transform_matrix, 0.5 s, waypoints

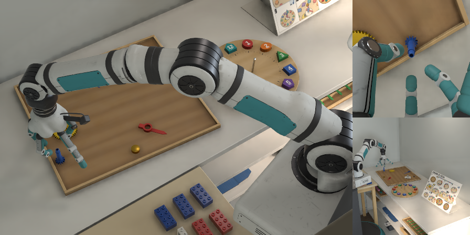R 684 313 95, 0 0 -100, 35 94 0, 43, tips 0 -30 147, 113 -36 129, 17 24 146, -17 24 147, -113 -36 129. Base. Camera -101 772 1316, 38 -48 -79, -77 -64 2
matrix: -0.937 0.349 -0.003 0.684 0.349 0.937 -0.002 0.313 0.002 -0.003 -1.000 0.095; gripper: 0.043; thumb: 0.000 -0.030 0.147; index: 0.113 -0.036 0.129; middle: 0.017 0.024 0.146; ring: -0.017 0.024 0.147; little: -0.113 -0.036 0.129
base: 0.000 0.000 0.000

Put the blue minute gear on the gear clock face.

matrix: -0.930 0.369 -0.004 0.684 0.369 0.930 -0.003 0.312 0.003 -0.004 -1.000 0.088; gripper: 0.035; thumb: 0.000 -0.024 0.147; index: 0.112 -0.036 0.130; middle: 0.014 0.020 0.146; ring: -0.014 0.019 0.147
